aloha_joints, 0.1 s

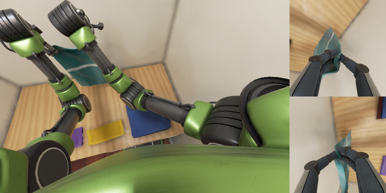R joints -42 52 92 -35 -91 -156, 637 149 1276, 34 2 -94, -94 2 -34, 0, tips 0 -6 142, 12 4 144, -12 7 145. L joints 12 41 120 -11 -103 -164, 628 355 1272, 34 2 -94, 78 55 29, 0, tips 0 7 146, 12 -7 148, -12 -6 148. Torso joints 667. Base. Head -12 64. Camera 96 -11 1652, 43 -9 -90, -21 -98 0
[0.215, 0.716, 2.096, -0.201, -1.805, -2.860, 0.00, 0.000, 0.007, 0.146, 0.012, -0.007, 0.148, -0.012, -0.006, 0.148, -0.728, 0.904, 1.614, -0.612, -1.594, -2.718, 0.00, 0.000, -0.006, 0.142, 0.012, 0.004, 0.144, -0.012, 0.007, 0.145, 0.667, 0.000, 0.000, 0.000, -0.211, 1.116]

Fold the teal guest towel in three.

[0.216, 0.671, 2.094, -0.202, -1.775, -2.854, 0.00, 0.000, -0.024, 0.125, 0.012, 0.020, 0.132, -0.012, 0.020, 0.132, -0.726, 0.874, 1.618, -0.601, -1.578, -2.705, 0.00, 0.000, 0.014, 0.130, 0.012, -0.012, 0.135, -0.012, -0.011, 0.136, 0.667, 0.000, 0.000, 0.000, -0.210, 1.116]
